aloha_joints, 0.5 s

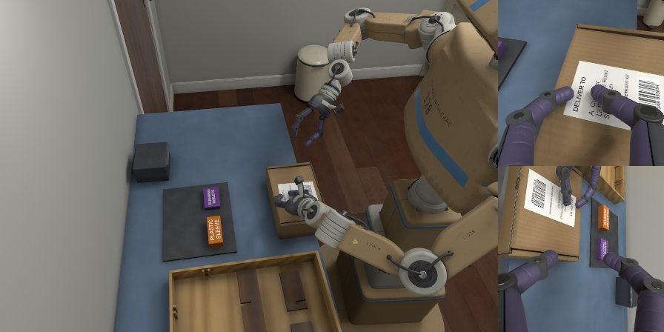R joints 59 55 -73 128 -34 -28 113, 421 -122 185, 53 62 -58, 69 8 72, 50, tips 0 -34 146, 0 33 147. L joints 48 24 -55 79 -49 -6 134, 481 28 88, 27 -76 -59, -94 -34 0, 18, tips 0 19 146, 0 -16 145. Torso joints 610. Base. Camera 620 747 1041, -2 -66 -75, -100 4 0
[0.830, 0.424, -0.957, 1.378, -0.848, -0.112, 2.337, 0.14, 0.000, 0.019, 0.146, 0.000, -0.016, 0.145, 1.036, 0.964, -1.279, 2.227, -0.587, -0.486, 1.978, 0.40, 0.000, -0.034, 0.146, 0.000, 0.033, 0.147, 0.610, 0.000, 0.000, 0.000]

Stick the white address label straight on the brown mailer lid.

[0.834, 0.420, -0.960, 1.368, -0.851, -0.116, 2.332, 0.22, 0.000, 0.026, 0.146, 0.000, -0.026, 0.147, 1.041, 0.976, -1.274, 2.222, -0.593, -0.468, 1.980, 0.40, 0.000, -0.033, 0.146, 0.000, 0.033, 0.147, 0.610, 0.000, 0.000, 0.000]
